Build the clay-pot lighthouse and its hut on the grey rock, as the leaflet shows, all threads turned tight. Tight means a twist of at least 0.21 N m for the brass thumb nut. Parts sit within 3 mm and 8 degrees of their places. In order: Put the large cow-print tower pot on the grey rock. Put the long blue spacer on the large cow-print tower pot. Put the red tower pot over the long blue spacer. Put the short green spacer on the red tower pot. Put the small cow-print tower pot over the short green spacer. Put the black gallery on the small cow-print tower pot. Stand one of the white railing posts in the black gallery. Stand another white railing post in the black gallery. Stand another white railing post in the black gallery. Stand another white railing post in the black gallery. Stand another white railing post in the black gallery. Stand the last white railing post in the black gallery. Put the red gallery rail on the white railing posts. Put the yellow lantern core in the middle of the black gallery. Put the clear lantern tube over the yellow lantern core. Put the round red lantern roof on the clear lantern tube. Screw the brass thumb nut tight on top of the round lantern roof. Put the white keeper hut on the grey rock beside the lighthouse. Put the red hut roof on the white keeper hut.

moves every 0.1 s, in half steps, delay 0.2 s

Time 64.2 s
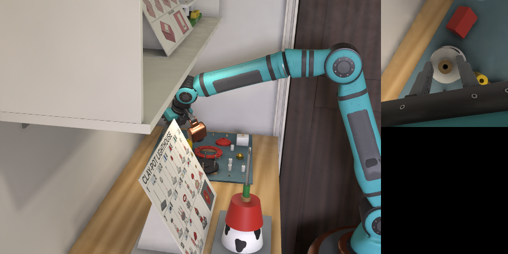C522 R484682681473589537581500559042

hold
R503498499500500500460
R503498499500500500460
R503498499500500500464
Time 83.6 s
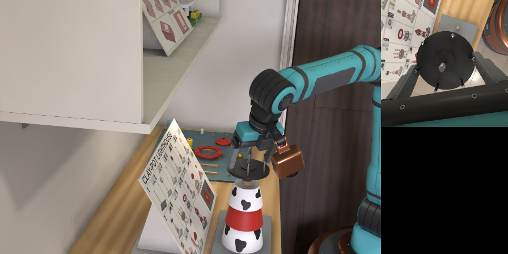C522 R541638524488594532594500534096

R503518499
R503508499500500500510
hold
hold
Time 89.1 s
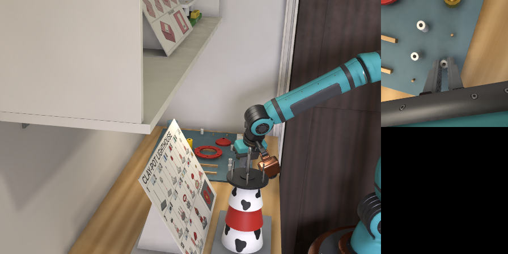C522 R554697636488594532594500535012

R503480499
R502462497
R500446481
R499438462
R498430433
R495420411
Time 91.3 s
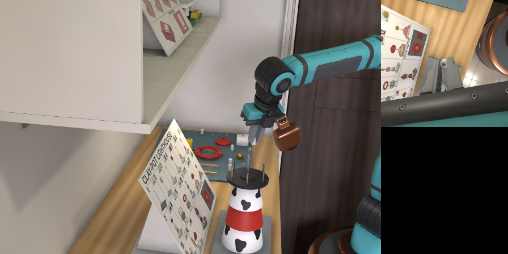C522 R550638567488594532594500535012

R493416379
R489424374
R482438370
R475456366
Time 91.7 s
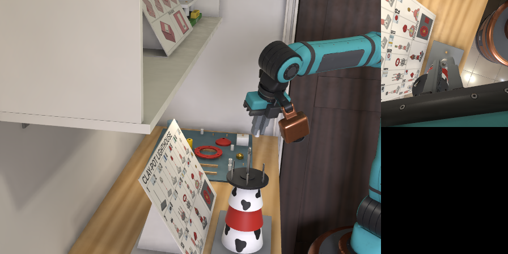C522 R549624548488594532594500535012

R469490369
R461526379
R464564401
R467588427
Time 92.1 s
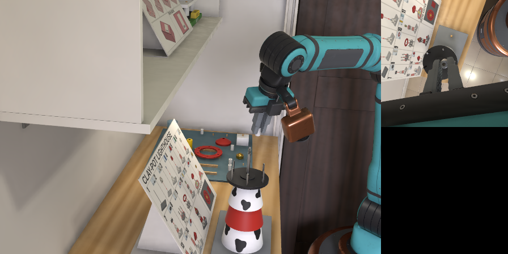C522 R545616527488594532594500534012

R479586457
R490572478
R497544493
R501522498
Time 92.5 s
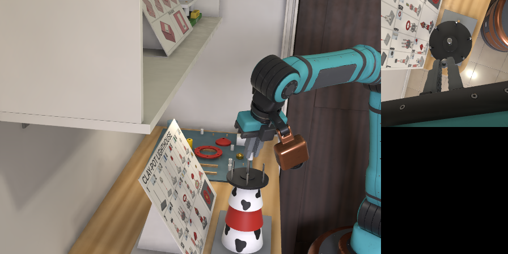C522 R540628513488594533594500534012

hold
hold
hold
hold
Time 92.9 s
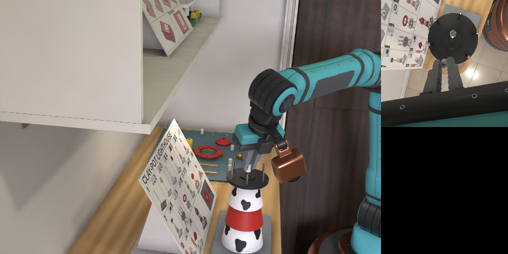C522 R539634512488594532594500535012

hold
R503498499
R503502499
R503506499
R503508499
R503510499
R503512499
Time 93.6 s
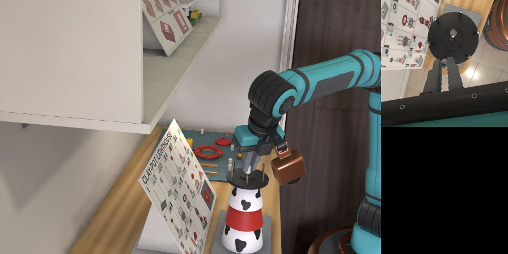C522 R539635512488594532594500535012

R502512501
R503512502
R503512502
R503512502
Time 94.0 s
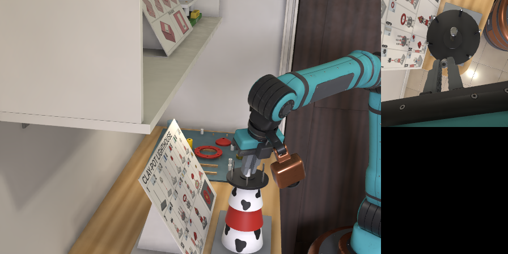C522 R539637512488594532594500535012

R502512501
R502512501
R503512502
R503512502
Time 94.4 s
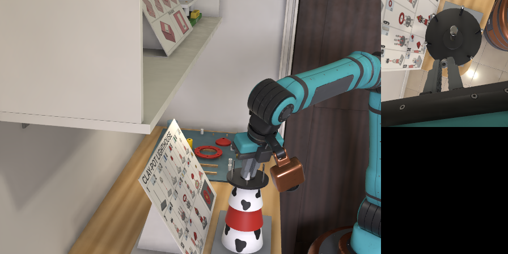C522 R539639512488594532594500535012

R503512502
R502512501
R503512499
R503508499
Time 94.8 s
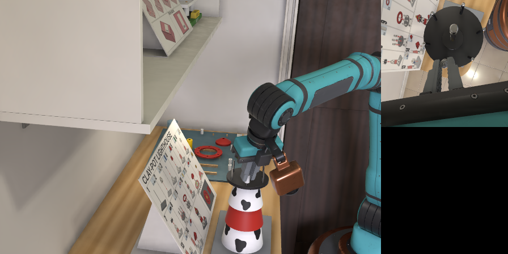C522 R539642513488594532594500535012

hold
hold
hold
R503498502500500500511
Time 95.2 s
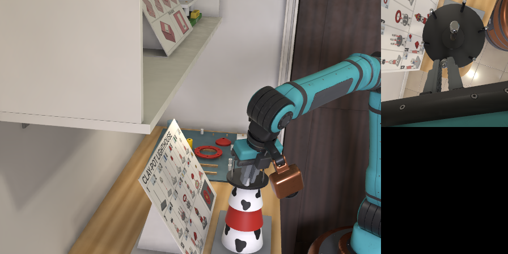C522 R539644512488594532594500535012

hold
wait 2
R503492499
R503470499
R503442502
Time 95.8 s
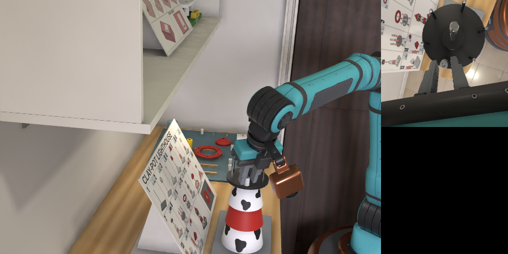C522 R539644513488594532594500535023

R505406510
R506382525
R509380555
R511394586
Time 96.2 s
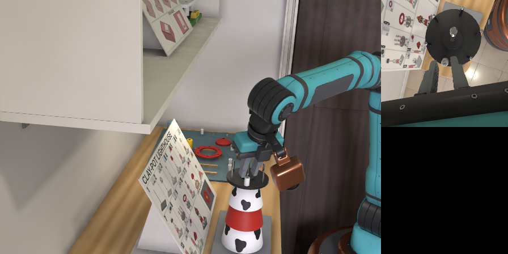C522 R539637513488594532594500535023

R514432616
R513468634
R509508641
R506536641500502500521
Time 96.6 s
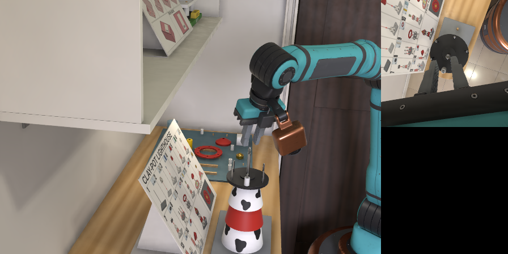C522 R540620524488594532594500535023

R504556638
R503568635
R503576630
R503580628
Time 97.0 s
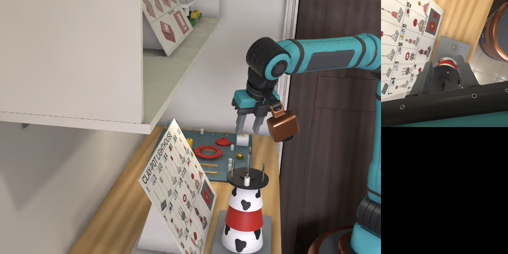C522 R541624546489594532594500534044

R502584625
R502584625
R502586625
R502584625
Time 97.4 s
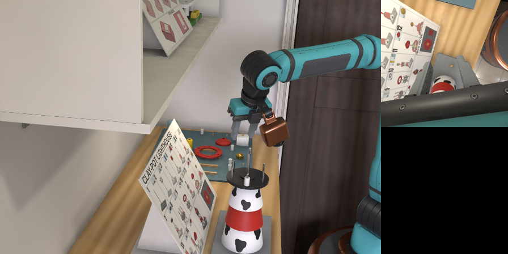C522 R541637567489594532594500534044

R504584626
R504582626
R505580627
R505580627502500501500
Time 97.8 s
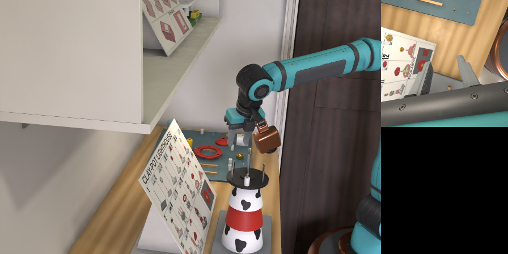C522 R540651587489594532594500534044

R505580627
R507580628
R507580628
R508582626
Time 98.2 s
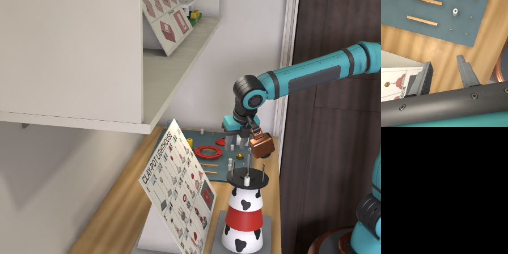C522 R541664607489594532594500534044

R507582616
R507580605
R505570578
R504558551
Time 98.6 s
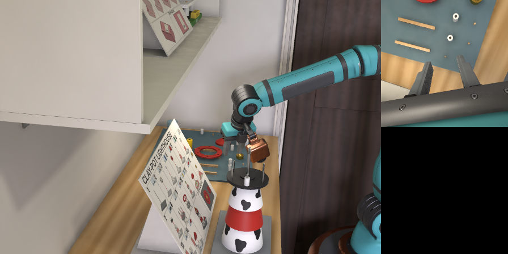C522 R541678627489594532594500534044

R503538525
hold
hold
hold
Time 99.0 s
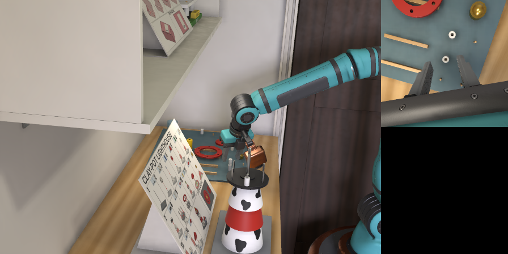C522 R542688637489594532594500534044

hold
R502508501500500500486
R502520501
R502530501
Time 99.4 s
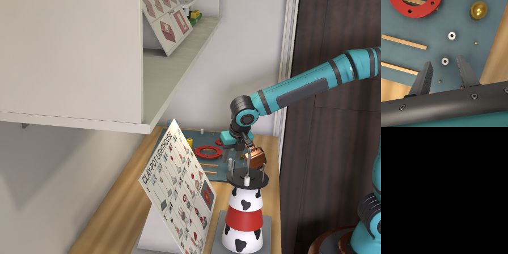C522 R542689638488594532594500534043

R503534502
R503528502
R502522501
hold
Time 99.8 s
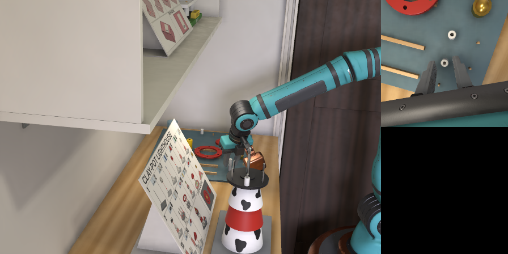C522 R542694638489594532594500534030

R503506499
hold
R503498499500500500470
hold
